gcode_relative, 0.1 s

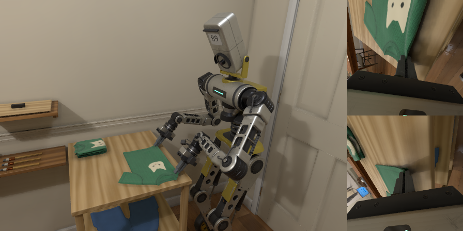R 357 -251 804, 64 1 -76, -76 -1 -64, 3. L 350 49 804, 64 1 -77, -77 -1 -64, 4. Base. Camera 762 943 1488, -37 -86 -36, -92 39 2

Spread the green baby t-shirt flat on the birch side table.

T1 G91 G1 X-0.4 Y0.2 Z-0.3 A0.0 B0.0 C0.0 S1.4
T2 G91 G1 X0.0 Y0.0 Z0.0 A0.1 B-0.2 C0.0 S0.1
